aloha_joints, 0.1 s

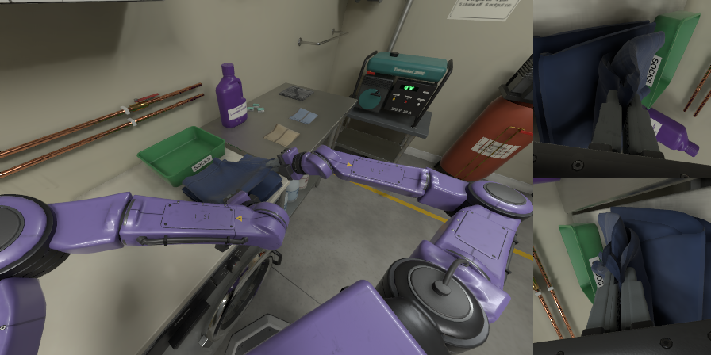R joints 80 86 97 127 54 38 108, 547 -258 103, 76 38 -53, -47 -24 -85, 7. L joints 111 -4 75 108 -80 -125 84, 456 -75 105, 83 18 -52, 48 23 85, 9. Torso joints 694. Base. Head -26 46. Camera 123 -35 533, 63 -30 -72, -43 -90 0
[1.940, -0.066, 1.309, 1.883, -1.391, -2.185, 1.473, 0.10, 1.399, 1.509, 1.690, 2.225, 0.951, 0.668, 1.883, 0.08, 0.694, 0.000, 0.000, 0.000, -0.449, 0.799]

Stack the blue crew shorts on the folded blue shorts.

[1.933, -0.110, 1.281, 1.877, -1.387, -2.180, 1.519, 0.06, 1.373, 1.550, 1.660, 2.249, 0.926, 0.610, 1.907, 0.06, 0.694, 0.000, 0.000, 0.000, -0.448, 0.799]
